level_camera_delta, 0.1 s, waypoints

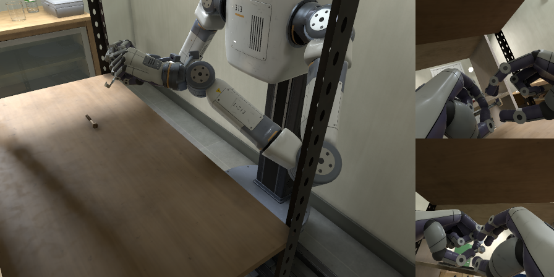R -220 316 778, -10 14 -98, -30 -95 -11, 24, tips 15 27 124, 24 67 125, 6 66 125, -10 40 66, -22 39 59. L -230 323 747, -83 52 22, 55 83 10, 0, tips 18 -39 106, 19 -52 108, 6 -45 63, -10 -42 56, -22 -42 51. Camera 1279, 0 56 83, 100 -1 0

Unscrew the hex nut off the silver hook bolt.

R500500500500501498501t500500500i500501500m500502499r500500500l500500500 L499500499500500502501t502487494i504517484r500501501l501501501
